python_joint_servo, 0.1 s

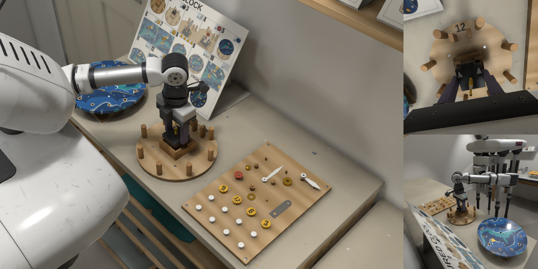R joints -83 96 79 122 79 97 140, 611 151 61, -1 0 -100, 1 -100 0, 55. Torso joints 586. Base. Camera 17 -582 1020, 48 51 -72, 74 -67 2
arm.servo_j([-1.456, 1.670, 1.374, 2.126, 1.381, 1.692, 2.440])
arm.gripper.move(0.055)
torso.move(0.586)
base.move(0.000, 0.000, 0.000)

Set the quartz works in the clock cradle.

arm.servo_j([-1.457, 1.663, 1.385, 2.131, 1.393, 1.685, 2.438])
arm.gripper.move(0.044)
